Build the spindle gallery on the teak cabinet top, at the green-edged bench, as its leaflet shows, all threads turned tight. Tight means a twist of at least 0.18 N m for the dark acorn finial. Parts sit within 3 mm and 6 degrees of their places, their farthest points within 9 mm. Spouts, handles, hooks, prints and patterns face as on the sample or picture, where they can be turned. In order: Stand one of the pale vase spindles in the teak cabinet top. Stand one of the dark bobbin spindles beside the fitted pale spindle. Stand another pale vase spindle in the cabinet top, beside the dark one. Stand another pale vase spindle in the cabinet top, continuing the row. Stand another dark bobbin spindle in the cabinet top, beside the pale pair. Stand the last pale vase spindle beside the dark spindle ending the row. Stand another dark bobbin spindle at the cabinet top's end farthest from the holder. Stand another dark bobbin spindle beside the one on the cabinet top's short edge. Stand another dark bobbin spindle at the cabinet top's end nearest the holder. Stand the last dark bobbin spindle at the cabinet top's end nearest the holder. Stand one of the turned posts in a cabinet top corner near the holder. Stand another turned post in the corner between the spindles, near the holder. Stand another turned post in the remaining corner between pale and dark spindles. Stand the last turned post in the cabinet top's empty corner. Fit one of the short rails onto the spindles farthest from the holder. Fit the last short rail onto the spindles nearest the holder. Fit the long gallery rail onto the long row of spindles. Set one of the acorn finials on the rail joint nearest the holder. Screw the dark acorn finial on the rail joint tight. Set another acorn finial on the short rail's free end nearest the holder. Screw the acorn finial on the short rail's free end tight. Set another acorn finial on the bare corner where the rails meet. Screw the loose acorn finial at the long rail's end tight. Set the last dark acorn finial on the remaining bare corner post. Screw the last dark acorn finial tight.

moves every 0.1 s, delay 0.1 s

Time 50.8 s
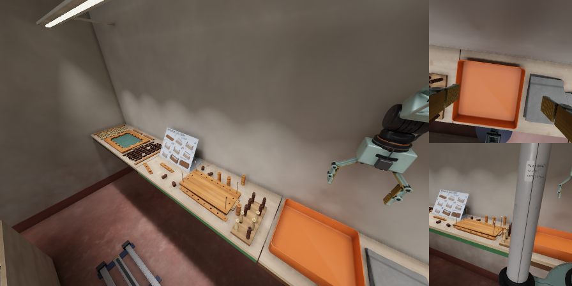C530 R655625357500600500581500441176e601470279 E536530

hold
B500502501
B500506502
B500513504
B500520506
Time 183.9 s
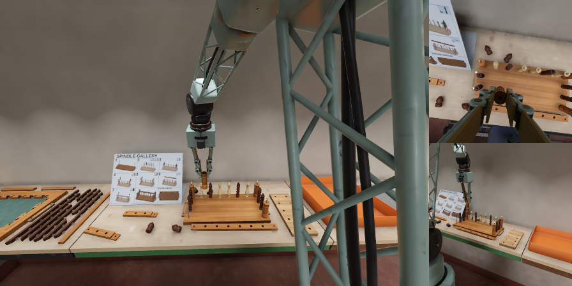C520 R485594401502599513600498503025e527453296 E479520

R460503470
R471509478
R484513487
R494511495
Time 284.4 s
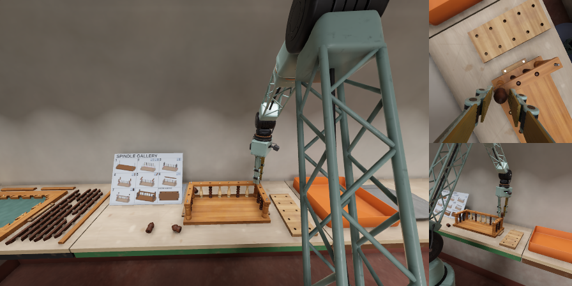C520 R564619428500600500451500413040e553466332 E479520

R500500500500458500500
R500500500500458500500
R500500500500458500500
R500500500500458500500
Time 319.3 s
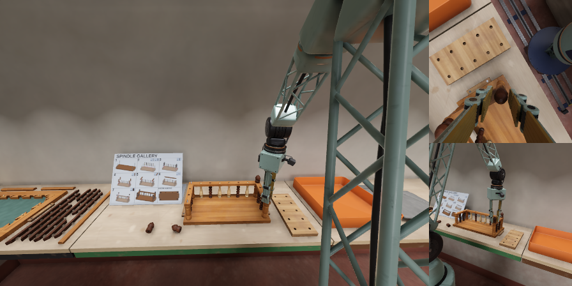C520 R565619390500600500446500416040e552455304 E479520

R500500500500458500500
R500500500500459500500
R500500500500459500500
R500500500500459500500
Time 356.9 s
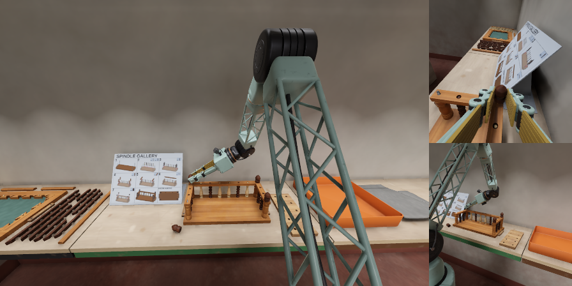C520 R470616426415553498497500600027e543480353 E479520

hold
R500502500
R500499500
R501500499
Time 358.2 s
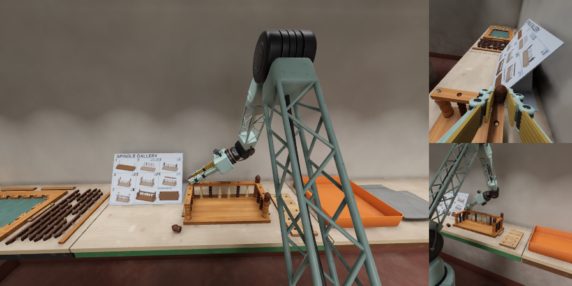C520 R470618425416554497497500600028e543480354 E479520

R499502501500500499518
hold
hold
hold
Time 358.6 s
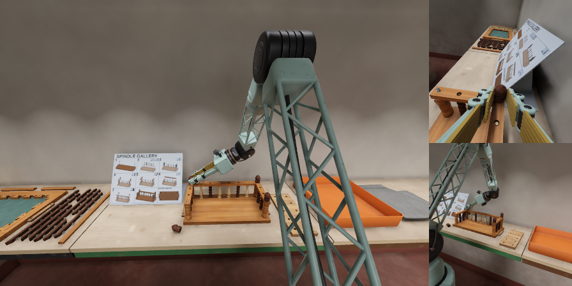C520 R470619425416554498497500600031e543480354 E479520

hold
R500500500500498498500
R499499499500496495500
R498499499501493490500
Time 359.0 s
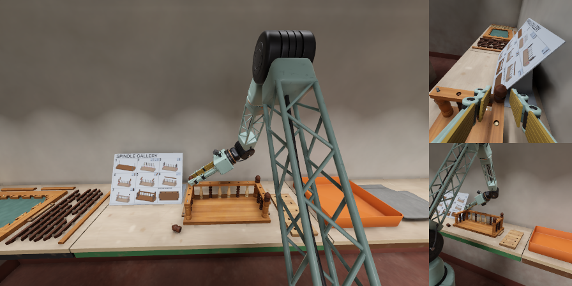C520 R470619425417555497496500600046e542480354 E479520

R498498500502491487500
R498499500502490485500
R498499500502489484500
R497498500503489484500
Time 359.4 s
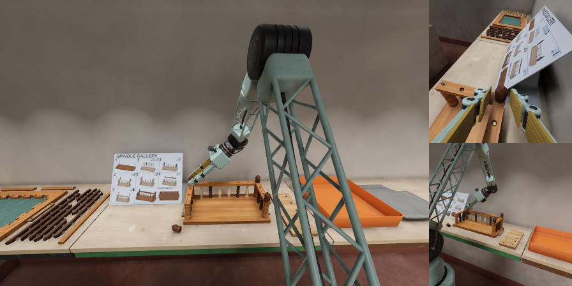C520 R469619425428568489484500599046e537478351 E479520

R497498500504489484500
R498499499505489484500
R498500500506489484500
R497500500506489485500
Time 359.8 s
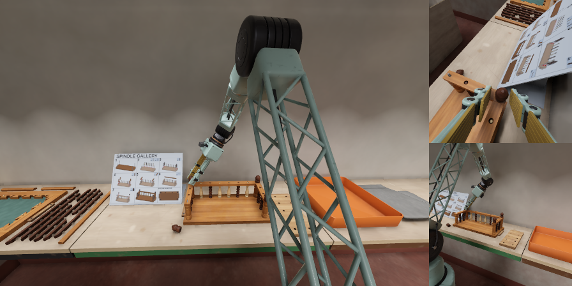C520 R469618425448583482468500595046e529476347 E479520

R497500500507489485500
R498501500507489485500
R498501499508489485500
R497501500508489486500
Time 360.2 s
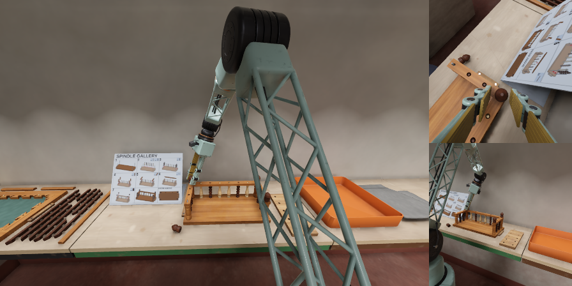C520 R468618425469594484453500588046e521475343 E479520

R497501499509489486500
R498502499509490487500
R498501499509491488500
R499501500507492491500
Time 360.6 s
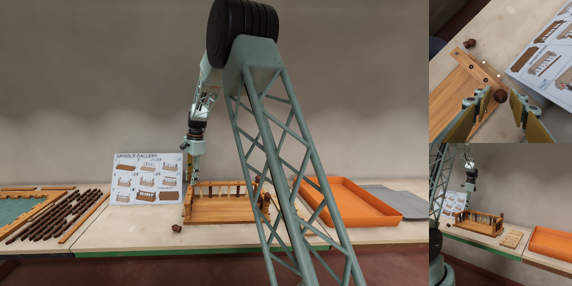C520 R467618425490599492440500580046e513473338 E479520

R498501500505494494500
hold
R499500499501500499500
hold
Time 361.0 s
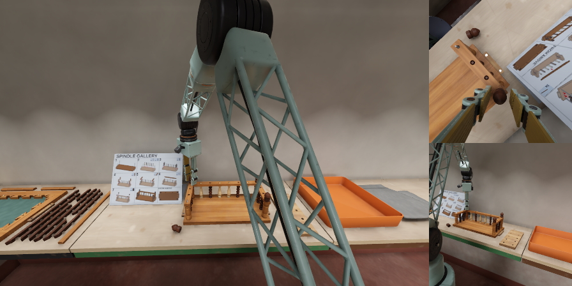C520 R466619425500600499433500574046e509472334 E479520

R500500500500500500460
R500501500500500500460
R500501500500500500460
R500501500500500500464
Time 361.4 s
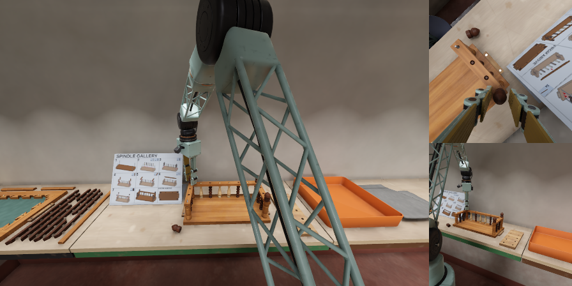C520 R466619425500600500433500575035e509472334 E479520

hold
hold
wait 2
R500500501500517500500
R500500501500533500500
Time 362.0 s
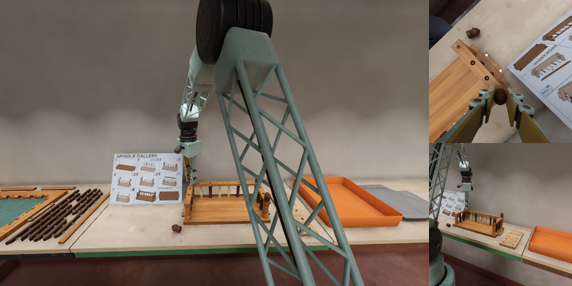C520 R466619425500600500433500575027e509472334 E479520

R500500501500541500500
R500500500500541500500
R500500500500541500500
R500500500500541500500
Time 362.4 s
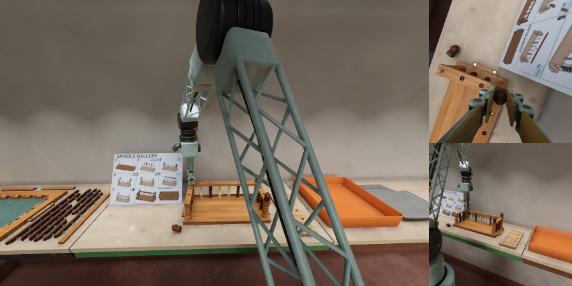C520 R466619425500600500481500598027e509472334 E479520

R500500500500541500500
R500500500500541500500
R500500500500540500500
R500500500500540500500
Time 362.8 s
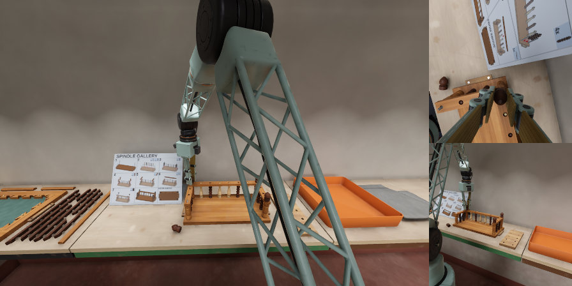C520 R466619425500600500541500591027e509472334 E479520

R500500500500541500500
R500500500500541500500
R500500500500541500500
R499500500500541500500
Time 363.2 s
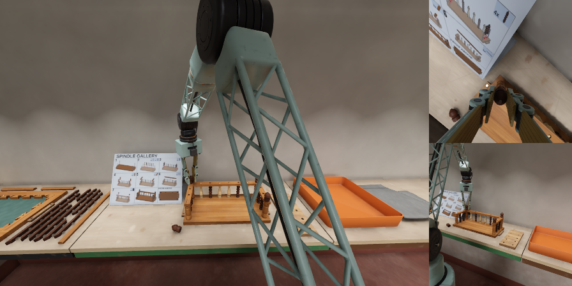C520 R466619425500600500585500552027e509472334 E479520

R499500499500540500500
R499500499500540500500
R499500499500541500500
R499500500500541500500
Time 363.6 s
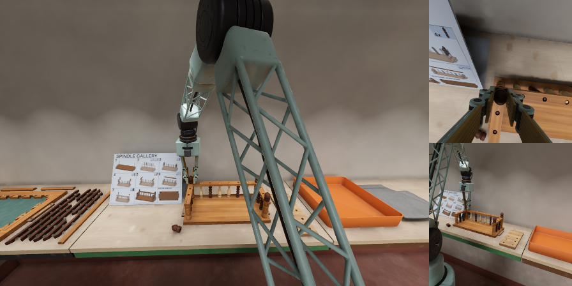C520 R466619425500600500600500495027e509472334 E479520

R499500500500541500500
R499500500500541500500
R499500500500541500500
R499500500500540500500
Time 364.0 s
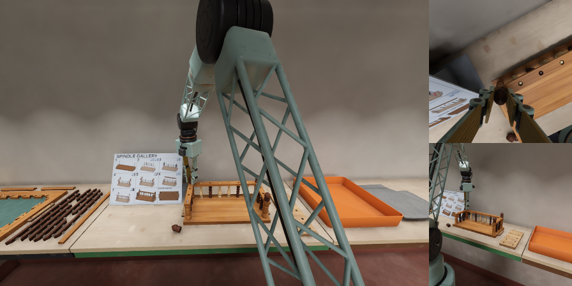C520 R466619425500600500579500439027e509472334 E479520

R498500500500540500500
R498500500500541500500
R498500500500541501500
R498500500500541501500
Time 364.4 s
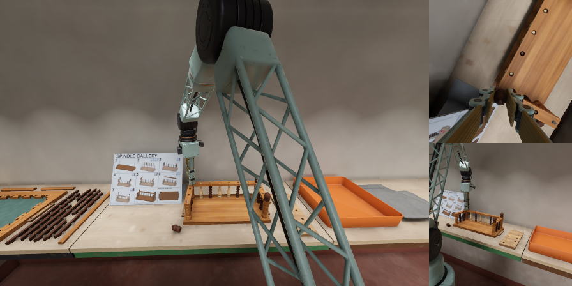C520 R467619425500600500530500405027e508472334 E479520

R498500500500541500500
R498500500500540500500
R498500500500540500500
R498499501500541500500
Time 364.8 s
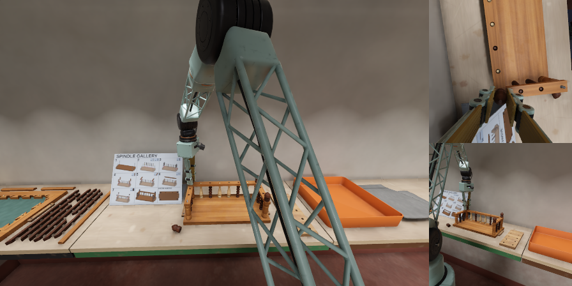C520 R467619425501600500470500404027e508472334 E479520

R498499501500541501500
R498499501500533501513
R499499501500518500500
R499499501500507500500
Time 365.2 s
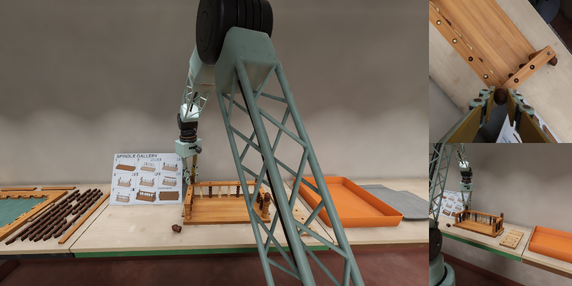C520 R467619425500600500424500435027e508472334 E479520

hold
hold
hold
hold
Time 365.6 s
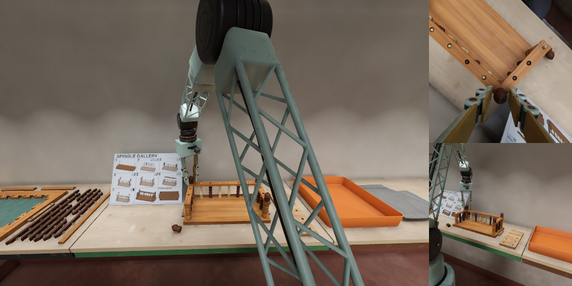C520 R466619425500600500420500440040e508472334 E479520

hold
R500500500500483500500
R500500500500466500500
R500500500500458500500
R500500500500458500500
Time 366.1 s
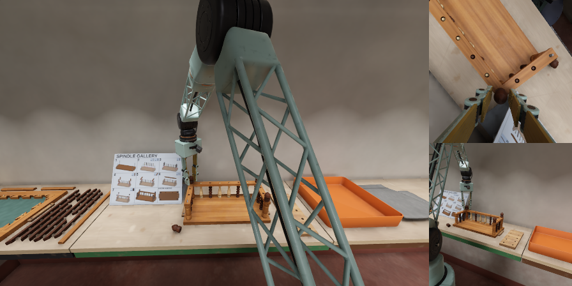C520 R466619425500600500431500428040e509472334 E479520

R500500500500459500500
R500500500500459500500
R500500500500459500500
R500500500500458500500
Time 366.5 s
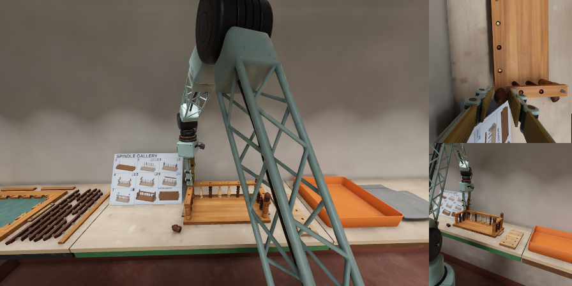C520 R466619425500600500493500400040e509472334 E479520

R500500500500458500500
R500501500500459500500
R500501500500459500500
R500500500500459500500
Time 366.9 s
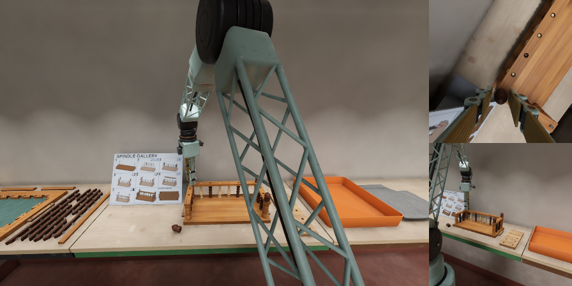C520 R466619425500600500552500415040e509472334 E479520

R500499500500459500500
R500500500500459500500
R500500500500459500500
R500500500500459500500
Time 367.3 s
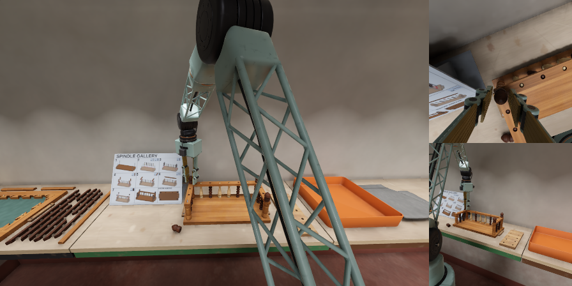C520 R466619425500600500588500453040e509472334 E479520

R500500500500459500500
R500500500500459500500
R500500500500459500500
R500500500500459500500
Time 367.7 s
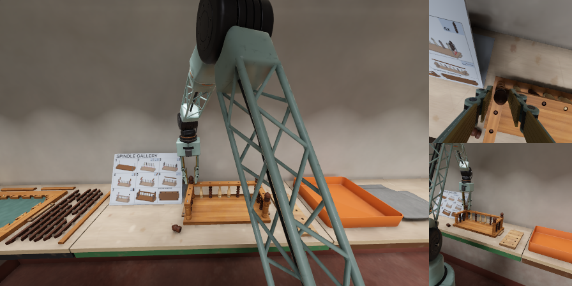C520 R466619425500600500598500520040e509472334 E479520

R500501500500458500500
R500500500500458500500
R500500500500459500500
R500500500500459500500
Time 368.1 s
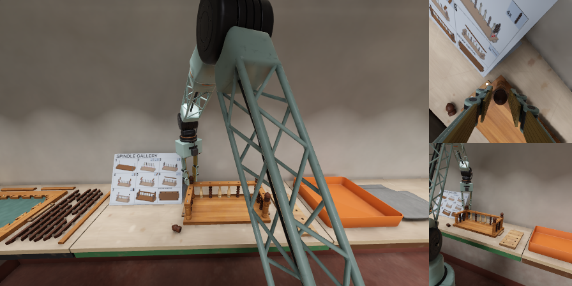C520 R466619425499600500568500573040e509472334 E479520

R500500500500459500500
R500500500500459500500
R500500500500459500500
R500500500500459500500
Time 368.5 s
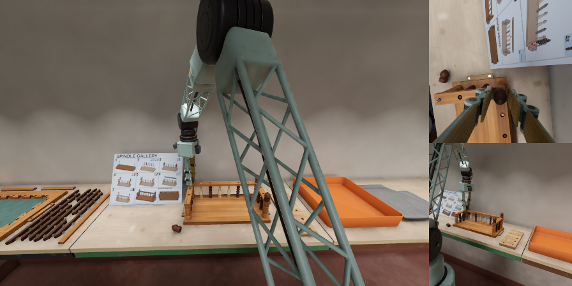C520 R466619425500600500514500599040e509472334 E479520

R500500500501459500500
R500500500501459500500
R500500500500459500500
R500500500500459500500
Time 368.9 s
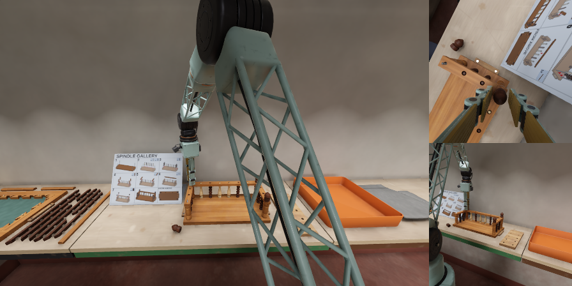C520 R466619425500600500462500592040e509472334 E479520

R500500500500458500500
R500499500500458500500
R500500500500459500500
R500500500500459500500
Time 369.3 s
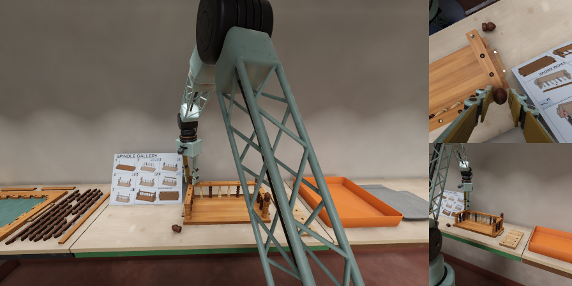C520 R466619425500600500411500546040e509472334 E479520

R500500500500459500500
R500500500500461500460
R500500500500474500500
R500500500500488500500
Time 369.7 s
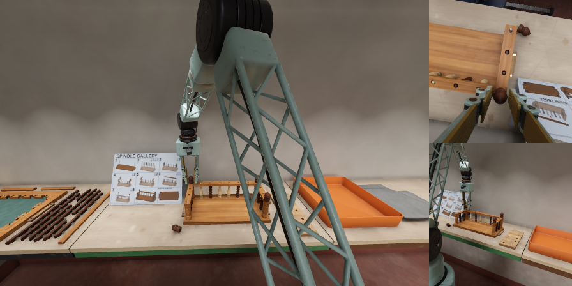C520 R466619425500600500400500495040e509472334 E479520

hold
hold
R500500500500500500500
hold
hold
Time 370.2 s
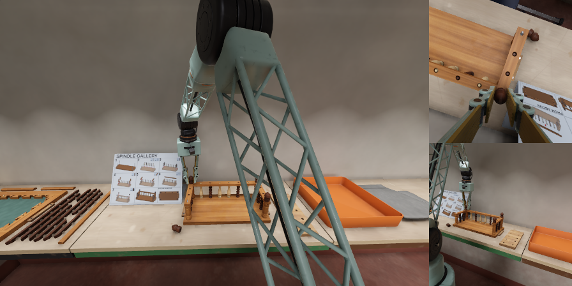C520 R466619425500600500403500477027e509472334 E479520

R500500500500517500500
R499500500500534500500
R499500500500541500500
R499500500500541500500
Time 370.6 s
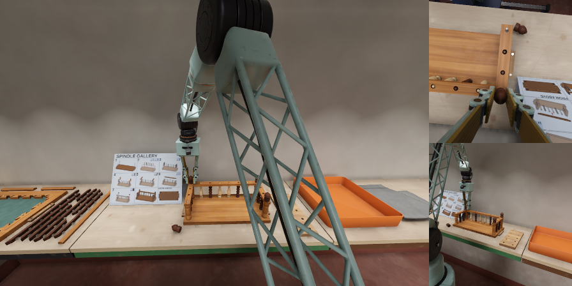C520 R466619425500600500400500509027e509472334 E479520

R500500500500542500500
R500500500500542500500
R499500500500541500500
R499500500500541500500
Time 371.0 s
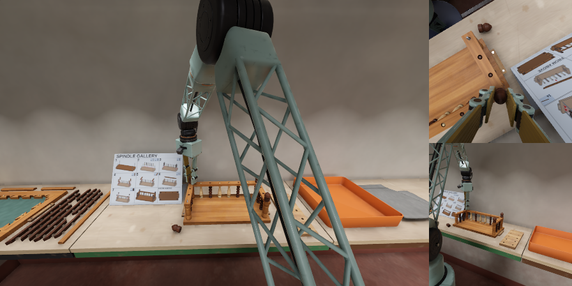C520 R467619425500600500424500565027e509472334 E479520

R499500500500541500500
R499500500500542500500
R499500500500542500500
R499500500500541500500
